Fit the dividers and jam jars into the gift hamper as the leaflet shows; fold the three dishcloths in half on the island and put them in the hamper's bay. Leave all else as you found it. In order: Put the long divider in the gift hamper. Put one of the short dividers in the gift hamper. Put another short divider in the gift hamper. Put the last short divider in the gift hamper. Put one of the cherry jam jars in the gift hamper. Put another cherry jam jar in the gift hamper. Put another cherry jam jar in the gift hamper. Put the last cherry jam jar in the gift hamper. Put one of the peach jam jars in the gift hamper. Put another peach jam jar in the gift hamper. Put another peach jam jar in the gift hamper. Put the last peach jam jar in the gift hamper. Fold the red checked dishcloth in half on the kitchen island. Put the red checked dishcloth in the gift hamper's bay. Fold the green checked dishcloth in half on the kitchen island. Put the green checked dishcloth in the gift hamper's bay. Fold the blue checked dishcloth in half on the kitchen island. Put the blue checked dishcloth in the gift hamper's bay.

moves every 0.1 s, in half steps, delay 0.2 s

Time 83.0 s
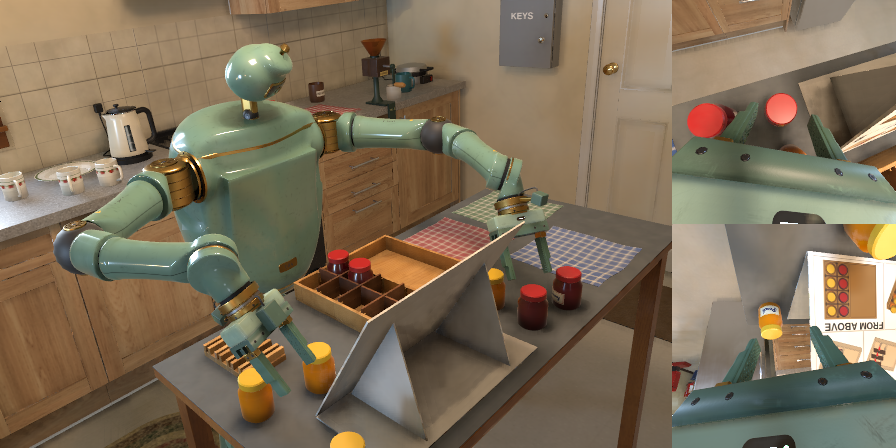C524 R470645427551582474545500589070e375602475 L584656506512584447403500477070e553602605

L499526494498498498500
L499530494
L499530496
L500524498
L498516498
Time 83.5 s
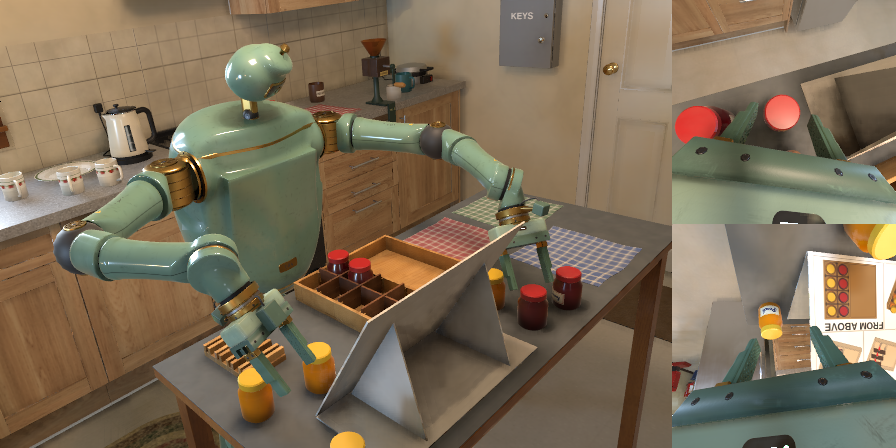C524 R471645427551582474545500589070e375602475 L585662504513584447403500477070e551606602

L496508503500498500500
hold
hold
hold
hold
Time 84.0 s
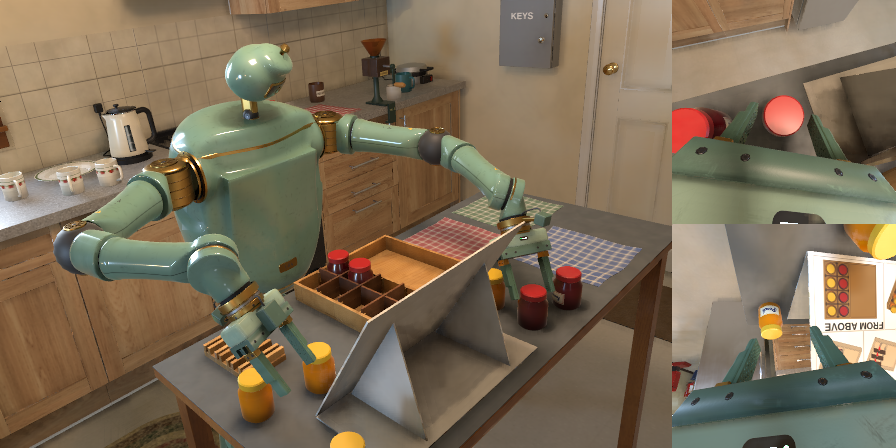C524 R471645427551582474545500589070e375602475 L585665503513584447403500476070e550608601

hold
L497498505
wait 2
L495498505
hold
L497498505500500500460
L497498505500500500460
L495498505500500498460
L495498505500500498490
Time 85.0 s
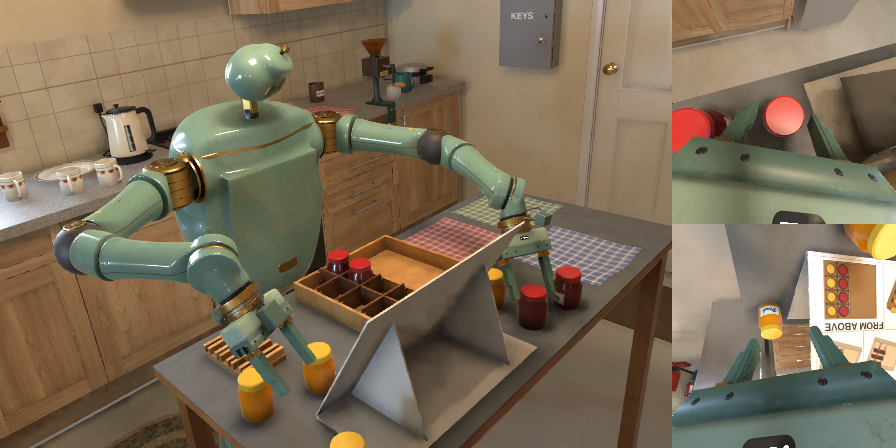C524 R470645427551582474545500589070e375602475 L586665503513584447403500476052e550608601

L495498505500500500490
L495498505500502500490
hold
L495498505500500500500
hold
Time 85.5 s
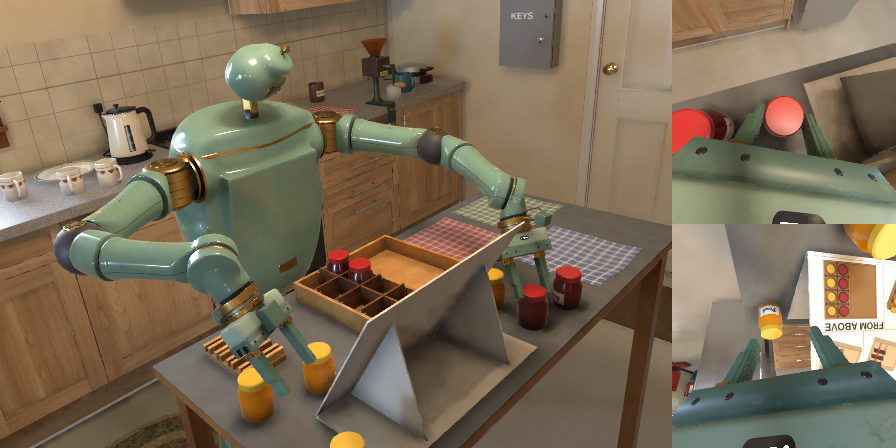C524 R471645427551582474545500589070e375602475 L586665503513584447403500477051e550608601

hold
L495486505
L495472505
L495448505
L495434509
L496426511e494468485
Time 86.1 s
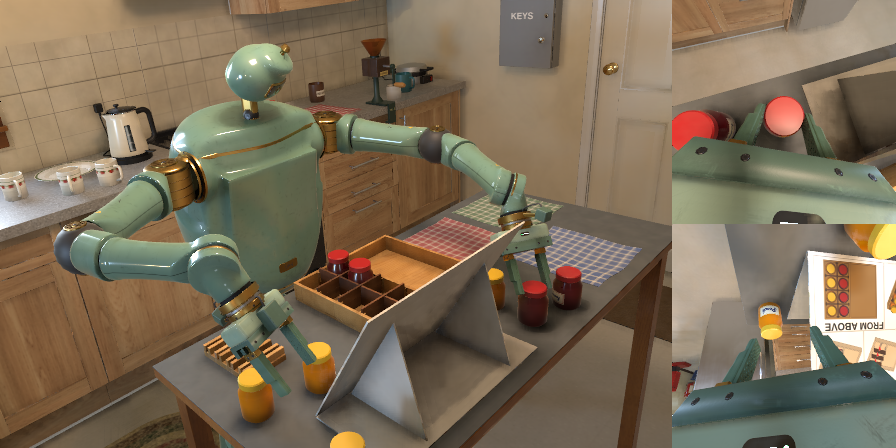C524 R471645427551582474545500589070e375602475 L586658503513584447403500477051e551605601

L496428513e494468485
L496430515e494472487
L491438518
L480452525
L465470536
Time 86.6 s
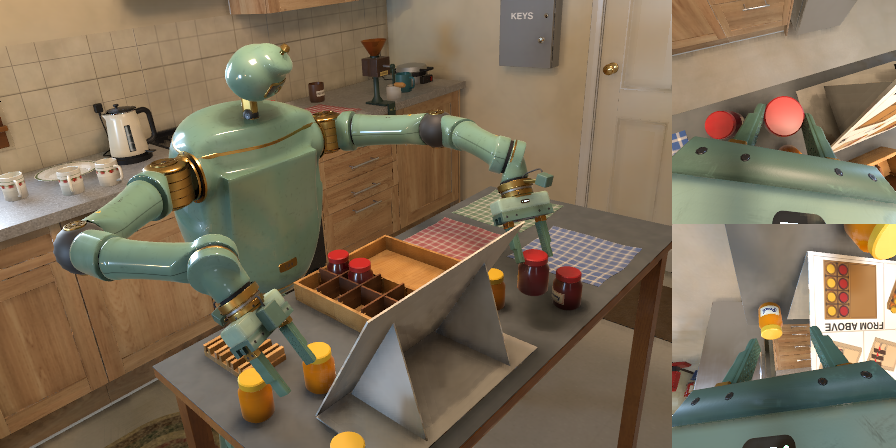C524 R471645427551582474545500589070e375602475 L585642505513584447403500477051e552596604

L454486545
L447494549
L445498549
L445498549
L444498545e504490526
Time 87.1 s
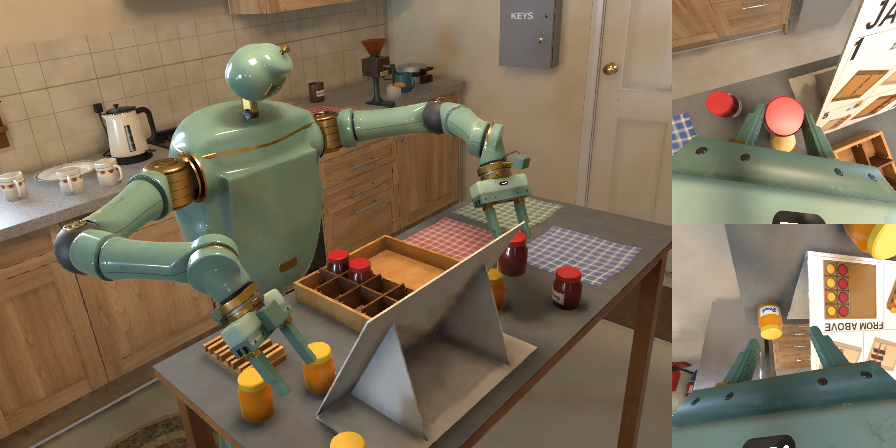C524 R471645427551582474545500589070e375602475 L575638515513584447403500476051e556592619

L441498539
L435500526
L431502510
L429502499
L428502493
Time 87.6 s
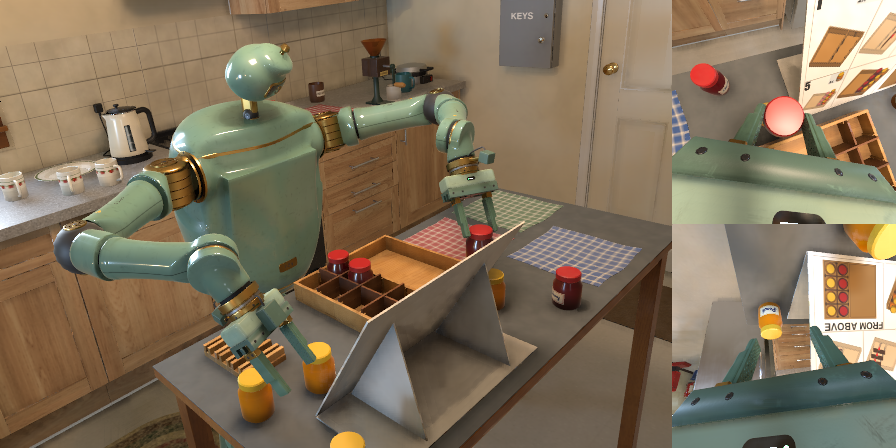C524 R471645427551582474545500589070e375602475 L559638523513584447403500476051e557588626

L426502491500500500500
L428502491
L428502491
L428502491
L428504491
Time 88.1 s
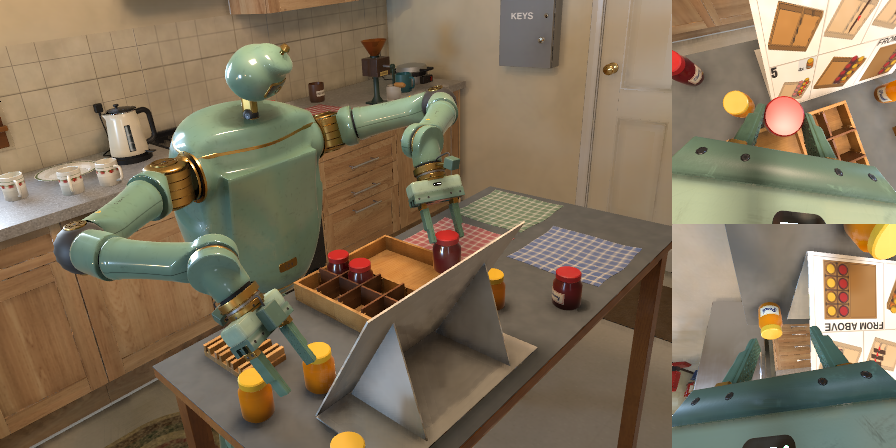C524 R471645427551582474545500589070e375602475 L541638520513584447403500476051e555585620

L430510492
L440522491
L448532492
L463532494
L475526498
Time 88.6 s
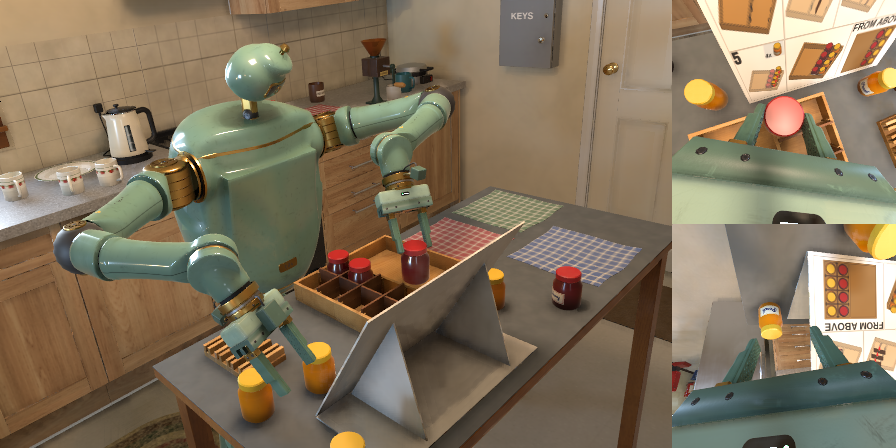C524 R471645427551582474545500589070e375602475 L524644517513584447403500476051e552585610

L488514500
hold
L498498502500500500500
hold
hold
L497500505
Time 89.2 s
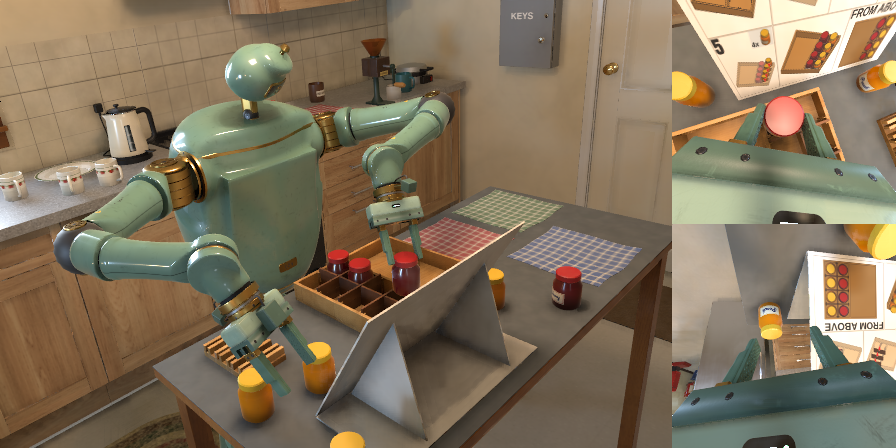C524 R471645427551582474545500589070e375602475 L522646517513584447403500476051e552586607

L497502505
L499506504
L498508502
L498510502
L496510503
L497510505
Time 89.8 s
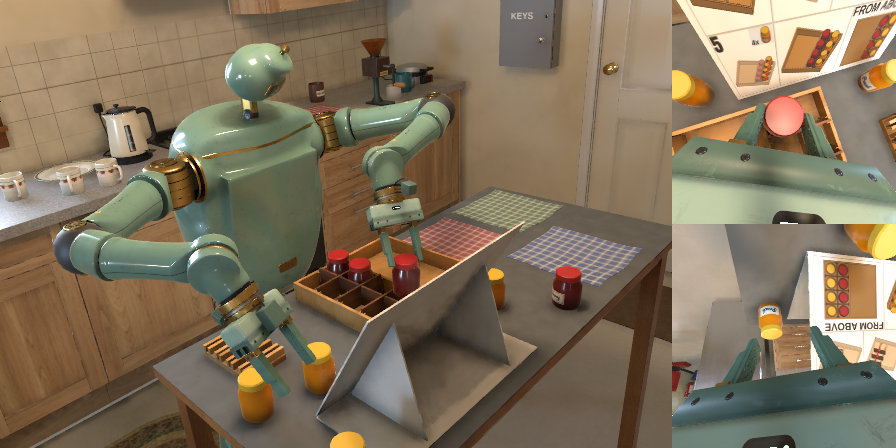C524 R471645427551582474545500589070e375602475 L522648517513584447403500476051e552587607

L497510505
L498510502
L498510502e496508488
L496512503
L496510503
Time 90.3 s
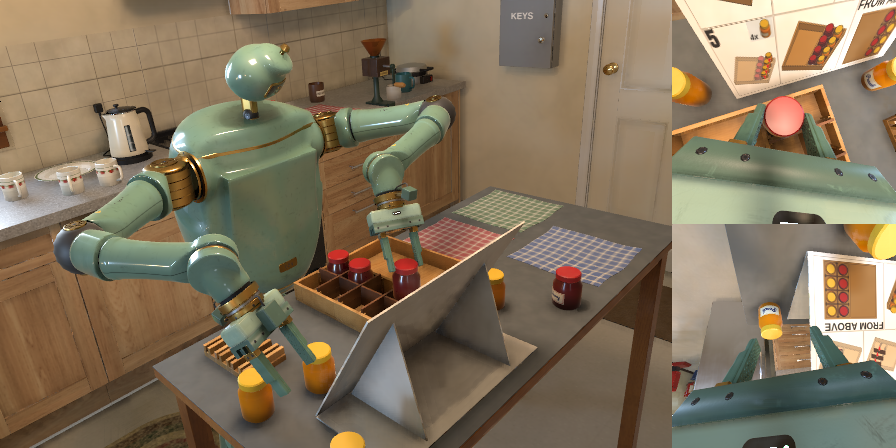C524 R471645427551582474545500589070e375602475 L522652517513584447403500476051e552589607

L497510505
L499510504
L498510502
L498510502
L496510503
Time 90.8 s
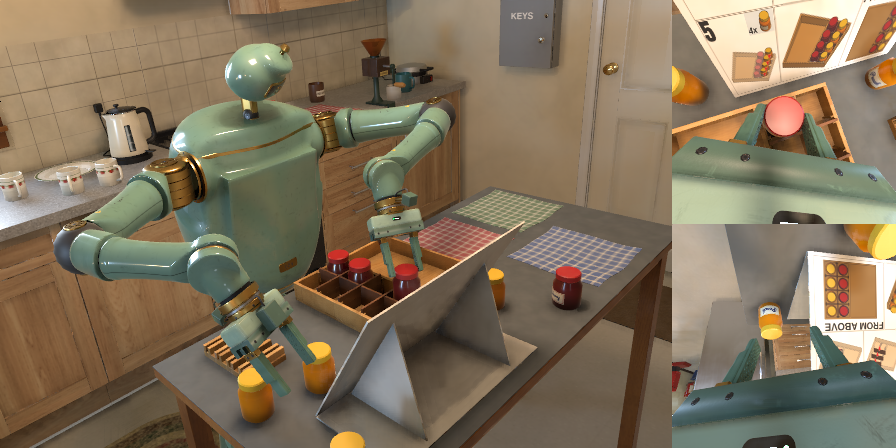C524 R471645427551582474545500589070e375602475 L522654517513584447403500476051e552590606

L497510505
L497510505
L498510502
L498512502
L496512503
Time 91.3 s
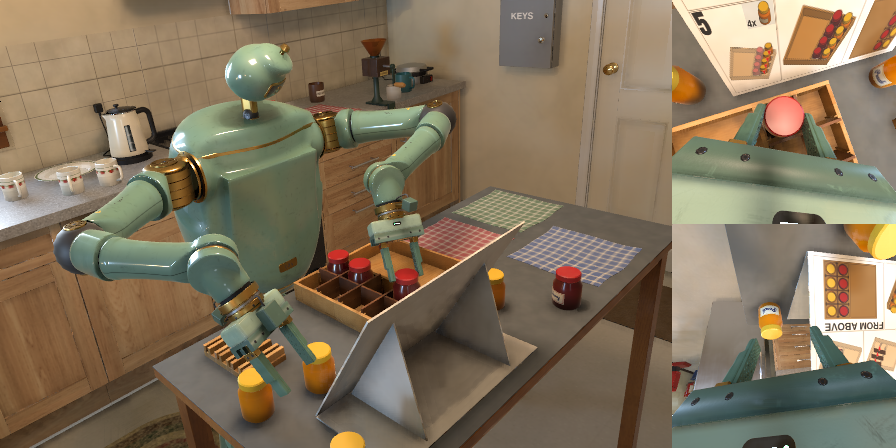C524 R471645427551582474545500589070e375602475 L522658517513584447403500476051e552593606

L497510505
L497510505
L498510502
L498510502
L496506503
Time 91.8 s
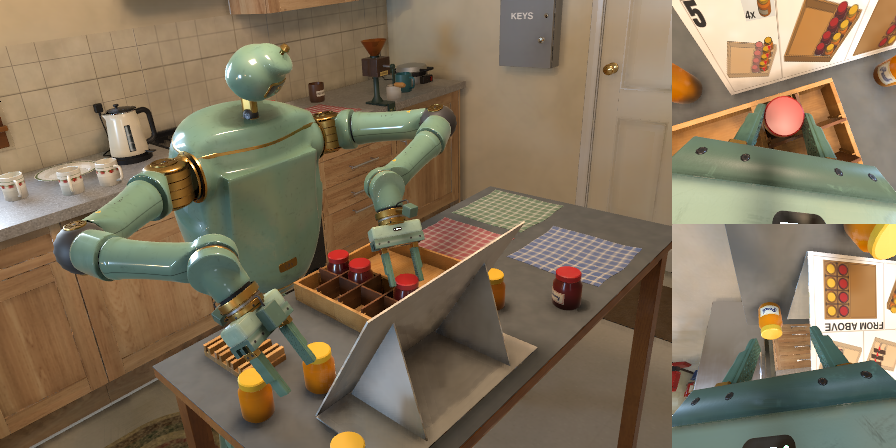C524 R471645427551582474545500589070e375602475 L522661517513584447403500476051e552595606

L497504505
hold
hold
L496502503
L498500502500500500500
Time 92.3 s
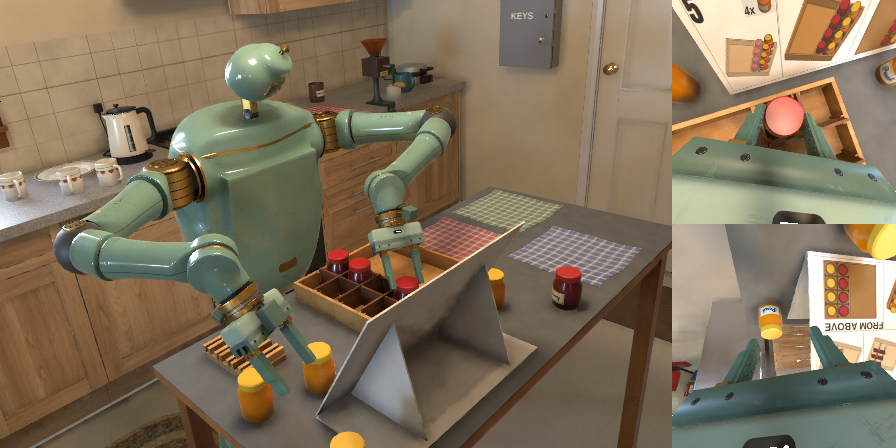C524 R471645427551582474545500589070e375602475 L522661517513583447403500476051e553596606

hold
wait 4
L496500503502500500519
hold
hold
hold
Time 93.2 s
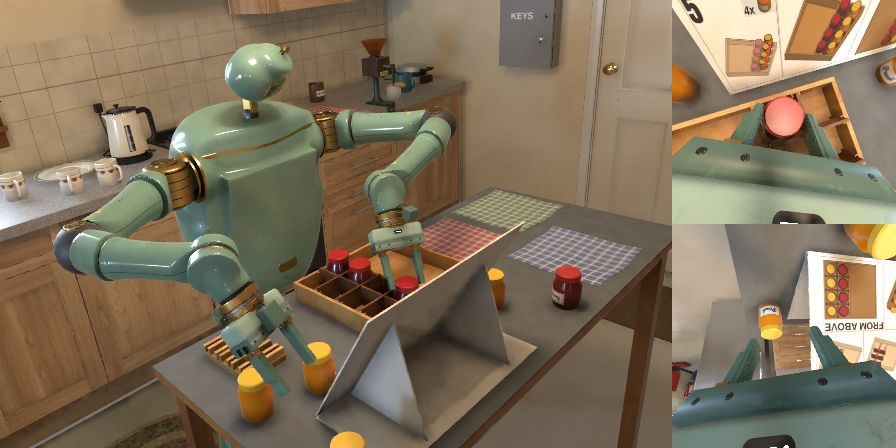C524 R471645427551582474545500589070e375602475 L522661517513584447403500476070e552595605

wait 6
L496502503
hold
hold
hold
L497486505
L499468506498500500500
L507452509
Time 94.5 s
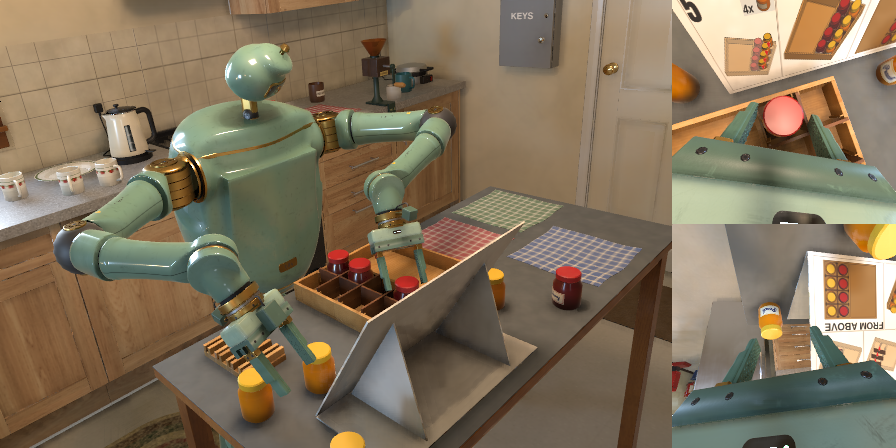C524 R471645427551582474545500589070e375602475 L522661517513584447403500477070e552595605

L522444511
L546452511
L569464512
L581474512
L583476512498498500500
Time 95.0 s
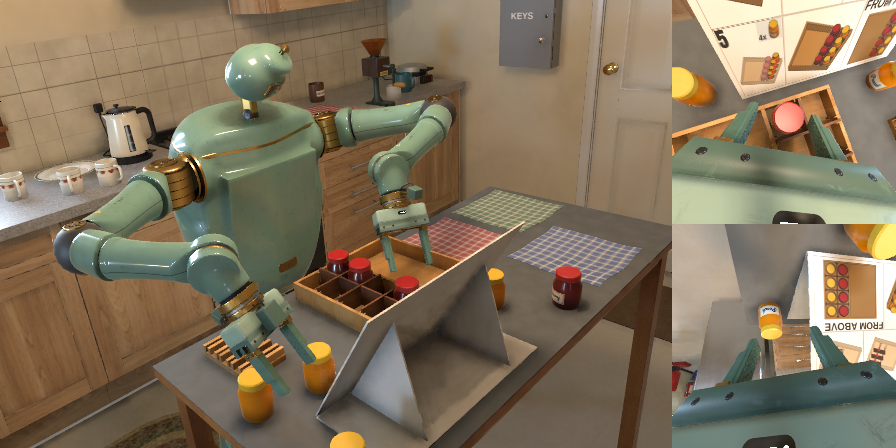C524 R470645427551582474545500589070e375602475 L531649519513584447403500477070e554589614

L585482511498496500500
L585490513500492500500
L585496513500488498500
L587500511498484498500
L589504511496482499500e502512500
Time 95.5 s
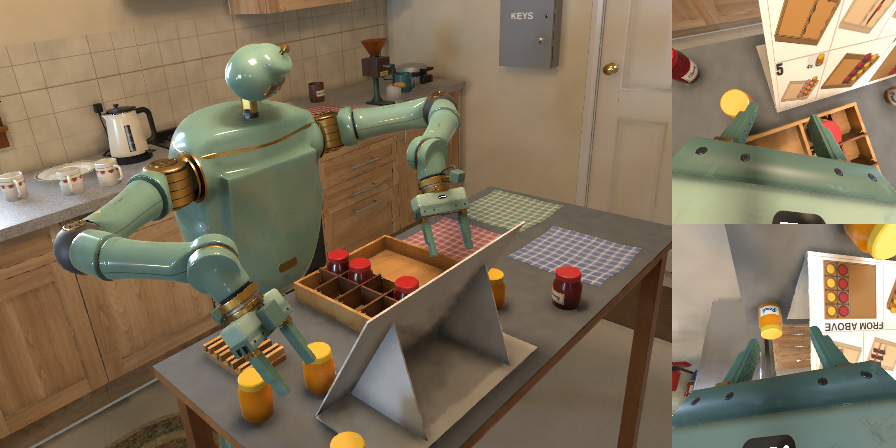C524 R471645427551582474545500589070e375602475 L554645521516583447404500472070e557591623

L589506513498482498500
L587504513498484498500
L587504513498484498500
L587506513498482498500
L587506513498482498500
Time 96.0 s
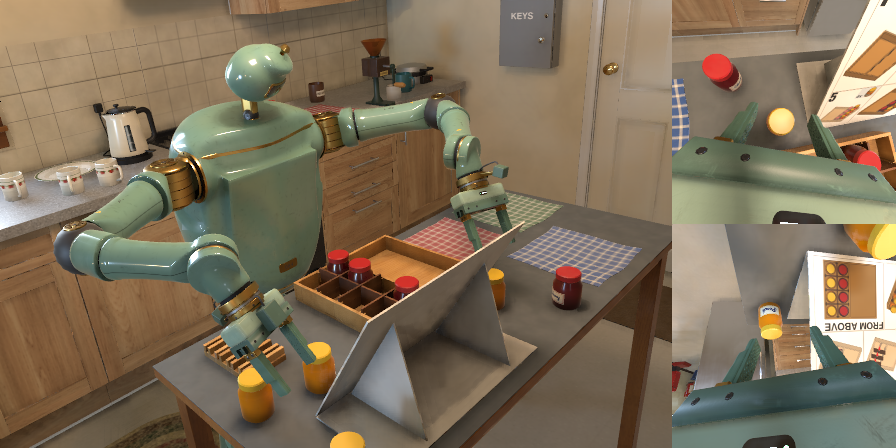C524 R471644427551582474545500589070e375602475 L578646523524582448409500458070e557593626

L585506511498484498500
L582510510498484498500
L573526499498488498500
L559540491498494498500
L539540488
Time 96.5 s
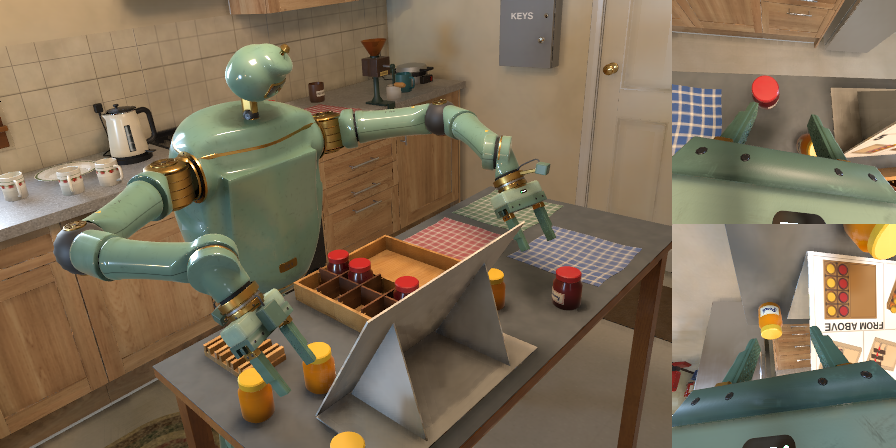C524 R470644427551582474545500589070e375602475 L599649525531581451416499446070e557597622

L521530491
L505516495
L498506500
hold
hold
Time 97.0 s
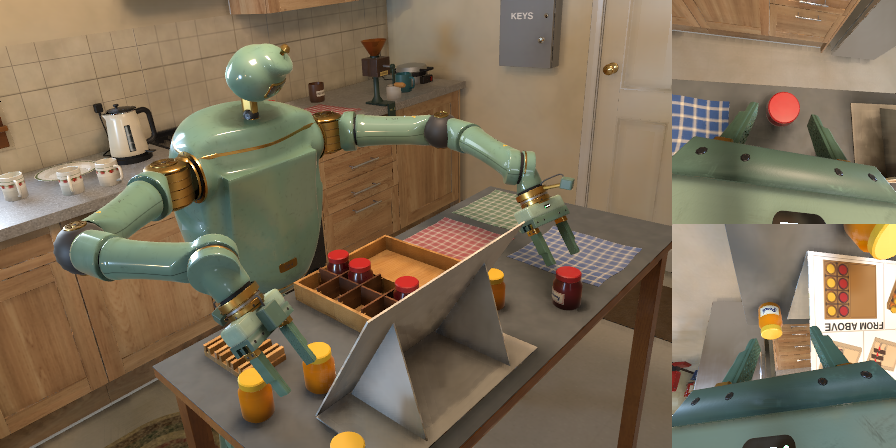C524 R471645427551582474545500589070e375602475 L608657522532581451417499445070e556602616

hold
hold
L496498503
hold
L494498503
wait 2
L496504501
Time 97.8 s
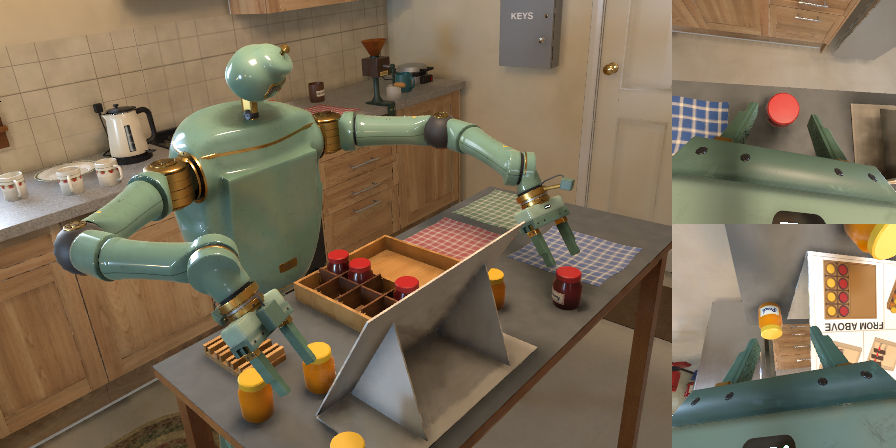C524 R471645427551582474545500589070e375602475 L607656522532581451417499445070e556602616

L498510498
L499520496
L501526494
L503528491
L503526493500498498500
L499522496
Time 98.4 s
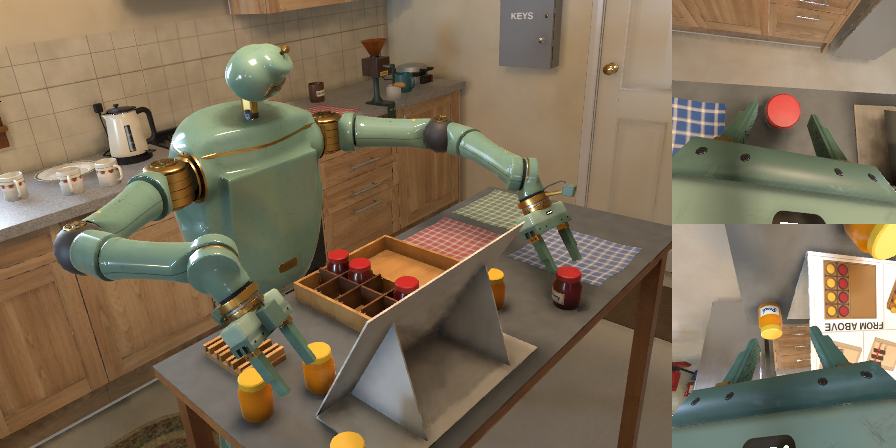C524 R471645427551582474545500589070e375602475 L609662520532581451417499445070e555605612

L498512500
L496506501
hold
hold
hold
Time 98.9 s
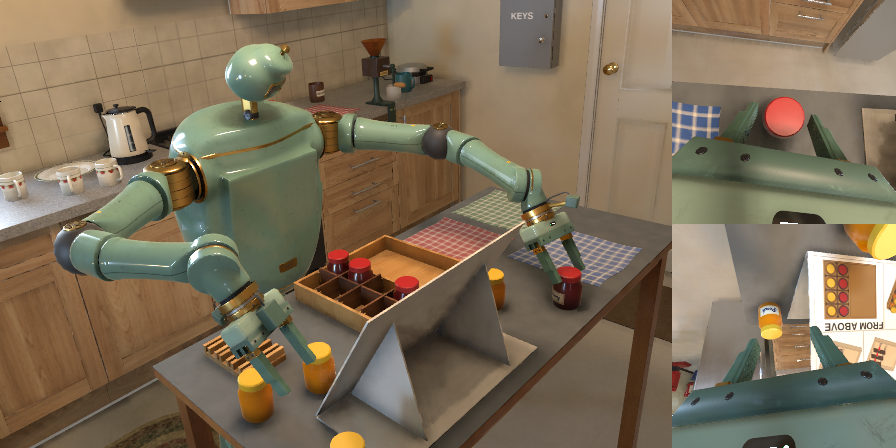C524 R471645427551582474545500589070e375602475 L610665518533581451417500444070e554608609

L495498507500500500460
L493498505500500500460
L493498505502502498460
L493498505500502498490
L493498507500500500490
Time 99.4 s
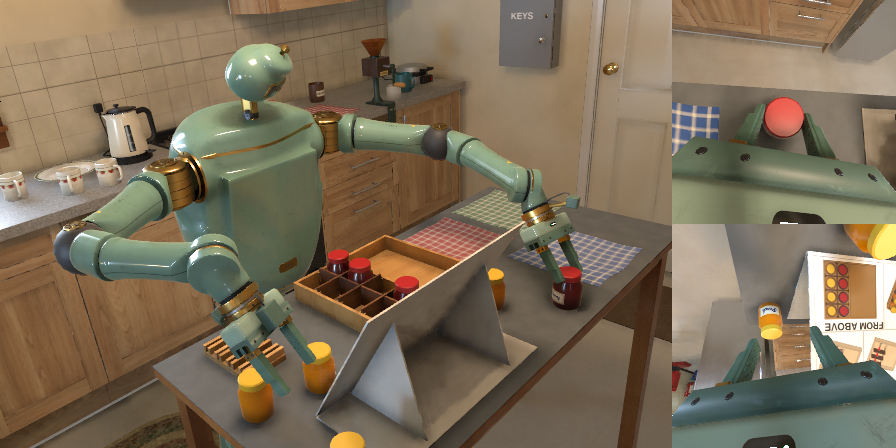C524 R471645427551582474545500589070e375602475 L610665518533581451417500445051e554607609

L493498507500500500490
hold
hold
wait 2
L493484505e492496471
L493468507
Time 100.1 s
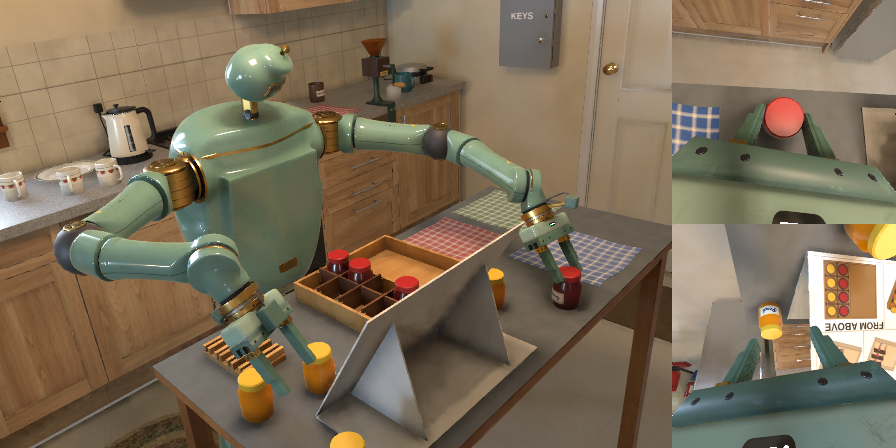C524 R471645427551582474545500589070e375602475 L610665518533581451416500445051e554608609

L488446512500500500500
L479434519500498502500
L470428529
L463434536500500500500
L457442539
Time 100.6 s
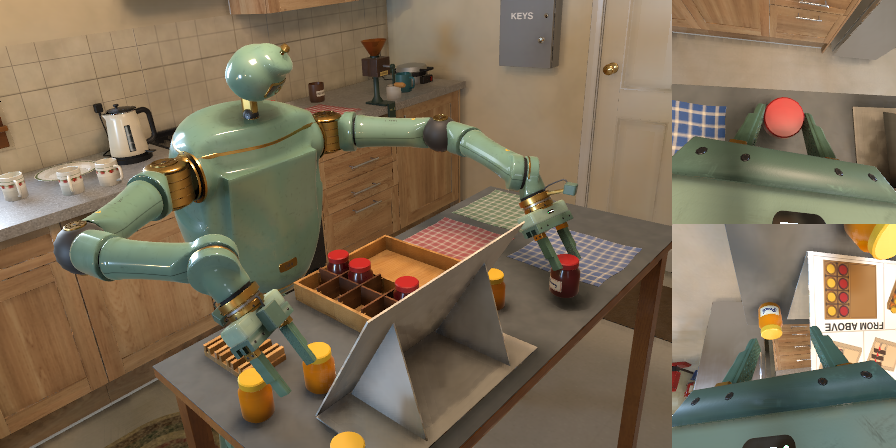C524 R471645427551582474545500589070e375602475 L607653521532581452417500444051e556599615

L453450537500504500500
L442464533500506500500e503482530
L430476531500508500500e501484532
L424484530500510500500e501492530
L422488530500512500500e500496528
